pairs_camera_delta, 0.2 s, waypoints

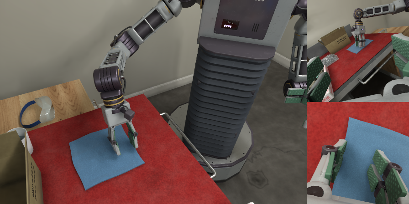R -97 143 763, 17 93 33, -88 30 -37, 50. L 415 14 659, -100 0 9, 7 -55 84, 112. Camera 1412, 2 -74 -67

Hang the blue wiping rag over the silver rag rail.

R: position x=+1 y=+8 z=+4 rotation rx=-0.1 ry=+0.0 rz=+0.1 | L: position x=+0 y=+0 z=+0 rotation rx=+0.0 ry=+0.0 rz=+0.1
